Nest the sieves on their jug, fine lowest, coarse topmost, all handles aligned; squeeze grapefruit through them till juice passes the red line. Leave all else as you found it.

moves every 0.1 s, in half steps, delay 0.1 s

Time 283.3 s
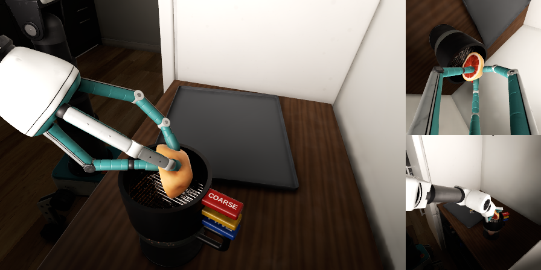C539 R489562311569571513569429514022t500497693i512522697m484518698e358468315

R501498506t500510497i475471488m531473487
R503488506t500509497i479475490m527476489
R507480505t500509497i481478492m524479491
R507474505t500509497i482481493m522481492
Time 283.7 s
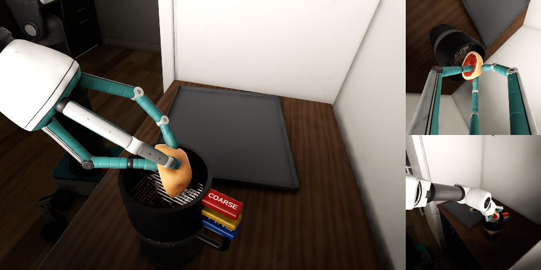C539 R489560311568572513570430514023t500491696i515517698m484516699e358468315

R509470505t500510497i483484494m520484493
R507470505t500511497i484487494m519486493
R505474505i485488494m518487493
Rt500512496i485489494m518488493
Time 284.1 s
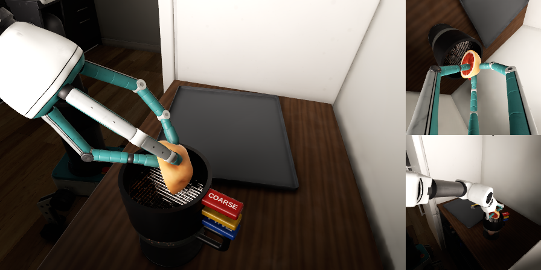C539 R491557311567573513572432514024t500485698i516512699m483512700e358467315

Rt500512496m517488493
hold
Ri486490494
Rt500512497m517489494
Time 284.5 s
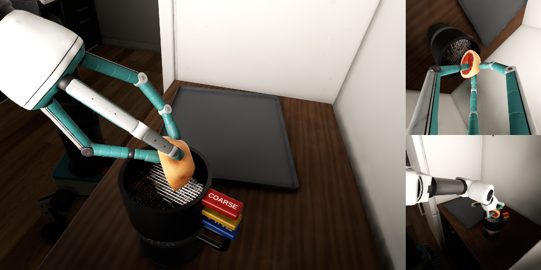C539 R491555311567573513572432514025t500484698i517512699m483511700e358467315

hold
Ri486490495
Rt500512496
R499500506500500496500
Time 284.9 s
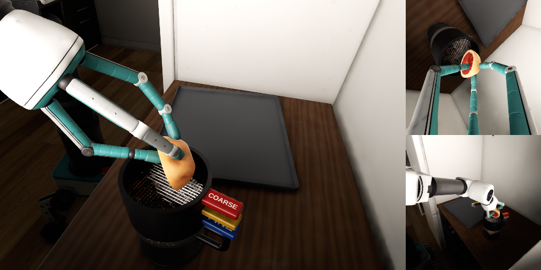C539 R491555311567573513572432514025t500484699i517511699m483511700e358467315

R501500506501500492500
R501504506502500486500
R497504506502500482500
R495508505505502476500
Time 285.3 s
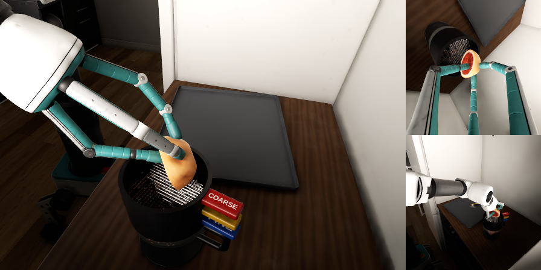C539 R492555311569571514570430514025t500484699i517511699m483511700e357467315

R494508503506502470500
R492510503506502470500
R494512503503502472500
R493514505502500480500
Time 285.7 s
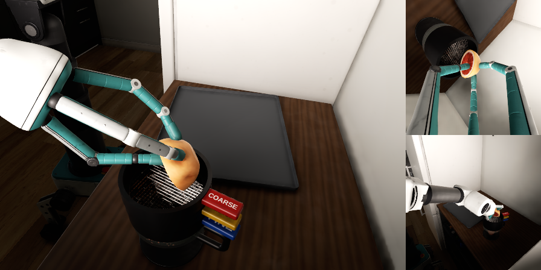C539 R492556311577562515561421512025t500484699i517511699m483511700e354468316

R497514508501500488500m516489494
R499508506501500494500t500507498i490493497m511492496
Rt500499500i498498499m502497499
Rt500493501i503501500m497501500
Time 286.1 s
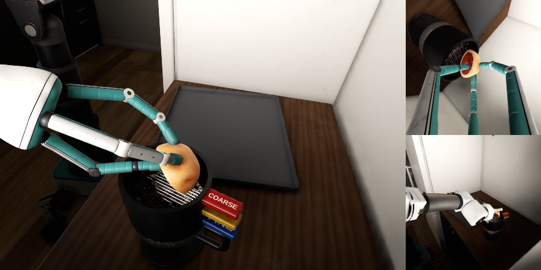C539 R491558311583553516552415510025t500484699i517511699m483511700e352474316

Rt500494500i503502500m496502500
Rt500495500i503501500m496502500
Rt500498500i501500500m498501500
hold
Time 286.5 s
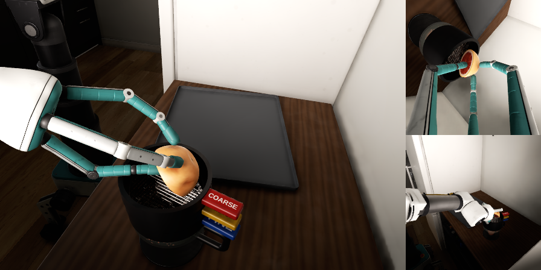C539 R491559311584552516551415510036t500475699i521512699m479512700e351474316

Rt500501500
hold
hold
hold
